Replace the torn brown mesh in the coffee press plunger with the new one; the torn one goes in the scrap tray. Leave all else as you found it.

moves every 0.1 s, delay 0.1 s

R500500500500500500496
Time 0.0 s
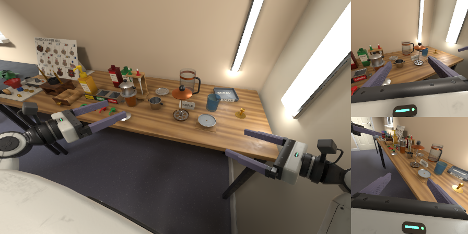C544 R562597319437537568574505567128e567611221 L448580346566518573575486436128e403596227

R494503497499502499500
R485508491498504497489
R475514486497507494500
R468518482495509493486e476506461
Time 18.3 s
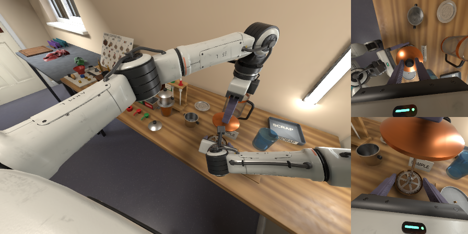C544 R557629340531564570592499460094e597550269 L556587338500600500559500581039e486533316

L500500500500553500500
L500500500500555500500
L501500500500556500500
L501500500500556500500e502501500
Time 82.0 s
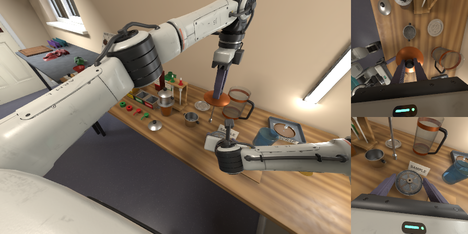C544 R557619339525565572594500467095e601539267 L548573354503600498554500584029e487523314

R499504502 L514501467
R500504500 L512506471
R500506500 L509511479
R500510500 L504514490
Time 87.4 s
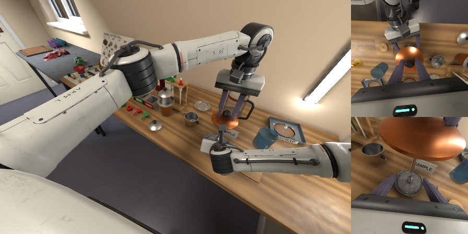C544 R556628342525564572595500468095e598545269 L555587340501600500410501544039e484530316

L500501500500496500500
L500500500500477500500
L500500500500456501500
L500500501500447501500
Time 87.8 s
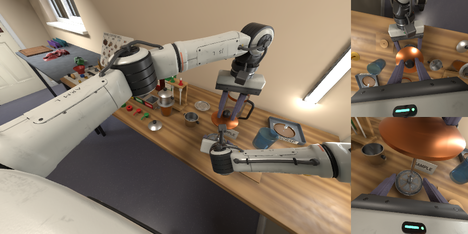C544 R556628342525564572595500468095e598545269 L555587340501600500402501522039e484530317

L500500501500445500500
L500500501500444500500
L500500500500445500500e499504500
L501499500500445500500
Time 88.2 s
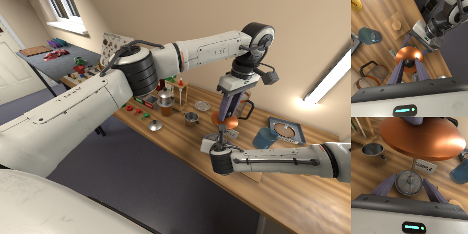C544 R556628342525564572595500468095e598545269 L555587340500600500418500443039e485530316

L500500500500444500500
L500500500500444500500
L500500500500445500500
L500500501500445500500
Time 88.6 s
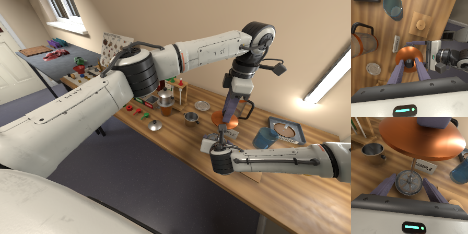C544 R556628342525564572595500468095e598545269 L555587340500600500487500401039e485530316

L500499500500445500500
L501499500501445500500
L500500500501445500500
L500500500500444500500
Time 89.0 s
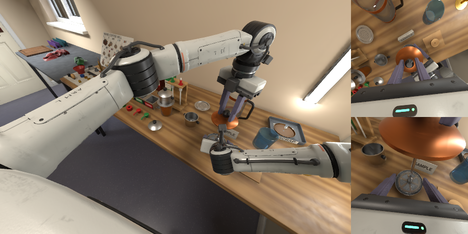C544 R556628342525564572595500468095e598545269 L555586340500600501564501423039e485530316

L500500501500444500500
L501500500500445500500
L500500500500445500500
L500500500500445500500
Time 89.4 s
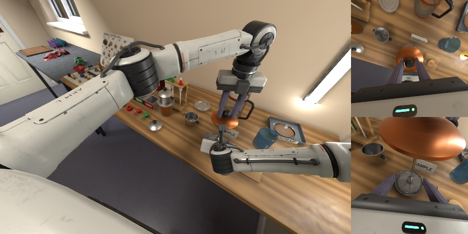C544 R556628342525564572595500468095e598545269 L555586340500600500600500495039e485530316

L500500501500445500500
L500500500500444500500
L500499500500448500476
L500500500500466500500
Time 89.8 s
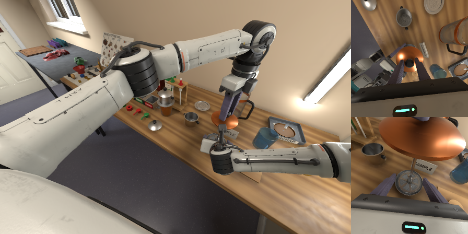C544 R556628342525564572595500468095e598545269 L555586340500600500571500570039e485530316

L500500501500486500500e501504500
hold
hold
L500500500500500500500
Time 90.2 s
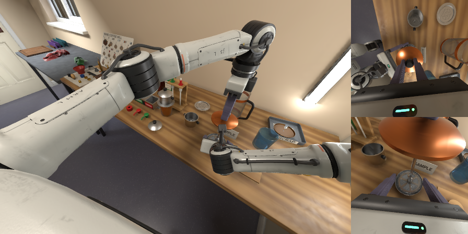C544 R556628342525564572595500468095e598545269 L555586340500600500554500584029e485531316

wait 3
L500500500500523500500
L500500500500546500500
L500500500500555500500
L500500500500556500500
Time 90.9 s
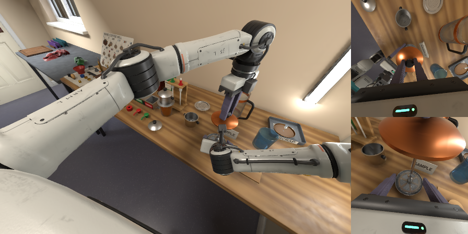C544 R556628342525564572595500468095e598545269 L555586340500600500585500553029e485531316

L500500500500556500500
L500501500500555500500
L500501500500555500500
L500501500500556500500
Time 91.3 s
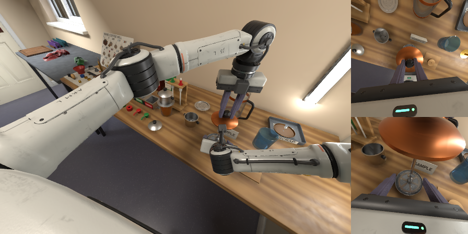C544 R556628342525564572595500468095e598545269 L555586340500600500596500473029e485531316

L500501500500556500500
L500501500500556500500
L500501500500556500500
L500501500500555501500
